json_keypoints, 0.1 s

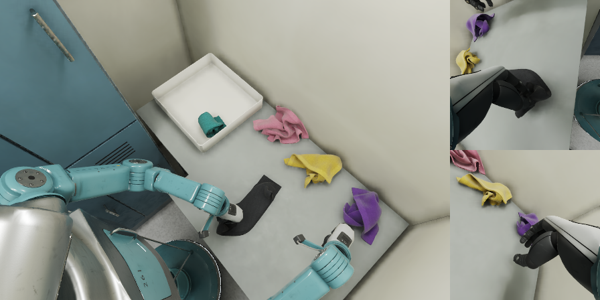R 582 -285 908, 0 0 -100, 100 -1 0, 29, tips 15 25 124, 21 69 125, 4 69 125. L 374 -17 860, -30 25 -92, -71 58 39, 1, tips 16 -37 126, 21 -53 126, 6 -52 125. Base. Camera 323 -181 1744, 23 37 -90, 76 -64 -7
{"right": {"points": [582.0, -285.4, 1027.7, 557.8, -284.9, 907.7, 606.5, -285.2, 907.7], "thumb": [15.0, 24.9, 124.1], "index": [20.8, 68.7, 125.2], "middle": [4.0, 68.6, 125.0]}, "left": {"points": [409.9, -46.2, 970.4, 366.5, -10.4, 863.9, 381.5, -22.7, 855.7], "thumb": [15.5, -36.5, 125.8], "index": [21.3, -53.0, 126.2], "middle": [5.6, -52.3, 125.2]}, "base": [0.0, 0.0, 0.000]}

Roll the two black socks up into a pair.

{"right": {"points": [582.0, -285.5, 1027.7, 557.5, -285.0, 907.7, 606.8, -285.3, 907.7], "thumb": [15.2, 25.1, 124.3], "index": [20.7, 68.8, 125.2], "middle": [4.4, 69.1, 124.9]}, "left": {"points": [424.2, -57.2, 968.8, 372.7, -15.3, 868.3, 386.3, -26.4, 858.7], "thumb": [19.1, -70.7, 110.6], "index": [18.6, -32.1, 116.2], "middle": [5.2, -42.4, 119.9]}, "base": [0.0, 0.1, 0.000]}
